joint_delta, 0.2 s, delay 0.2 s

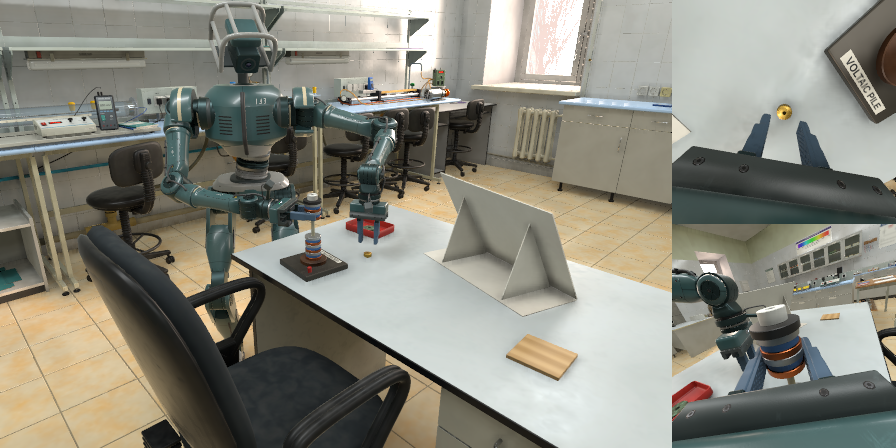R joints 46 2 -66 67 -43 9 -95, 545 209 169, 42 91 0, 91 -42 0, 45. L joints 75 58 -92 82 84 -75 -1, 495 379 61, 0 0 -100, -44 -90 0, 38. Torso joints 372. Base. Camera 1824 99 618, -93 12 -35, 13 99 0

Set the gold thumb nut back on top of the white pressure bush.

R438458569423516568384490 L463479490467489545493501 T501 B500500500
